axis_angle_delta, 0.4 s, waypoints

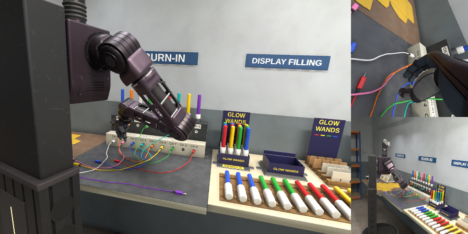R 323 52 113, 24 -6 -97, 36 93 3, 19, tips 13 23 105, 20 55 105, 5 55 105, -8 34 56, -18 33 50. Base. Camera -379 -569 421, 88 43 -20, 45 -89 5

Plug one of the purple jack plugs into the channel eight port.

position: -4.4 -14.1 -2.4; rotation: 0.03 -0.02 -1.00 20.4; thumb: 0.0 0.0 0.0; index: 0.0 0.1 0.0; middle: 0.0 0.1 0.0; ring: 0.0 0.0 -0.1; little: 0.0 -0.1 0.0
base: 0.0 0.0 0.0
